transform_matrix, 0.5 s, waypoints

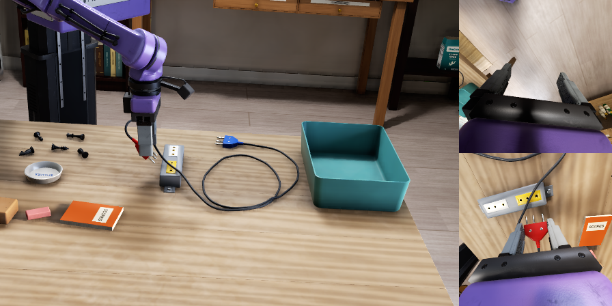R 663 -337 84, 5 2 -100, 63 -78 2, 47. L 512 416 300, 0 0 -100, 0 100 0, 94. Camera 1604 -1211 736, -56 69 -46, 75 66 7
right matrix: 0.774 0.631 0.048 0.663 0.631 -0.775 0.019 -0.337 0.050 0.015 -0.999 0.084; gripper: 0.047
left matrix: -1.000 0.000 0.001 0.512 0.000 1.000 0.001 0.416 -0.001 0.001 -1.000 0.300; gripper: 0.094

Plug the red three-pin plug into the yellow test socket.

right matrix: 0.738 0.668 0.097 0.677 0.662 -0.744 0.090 -0.322 0.132 -0.002 -0.991 0.060; gripper: 0.029
left matrix: -1.000 0.000 0.001 0.512 0.000 1.000 0.000 0.415 -0.001 0.000 -1.000 0.301
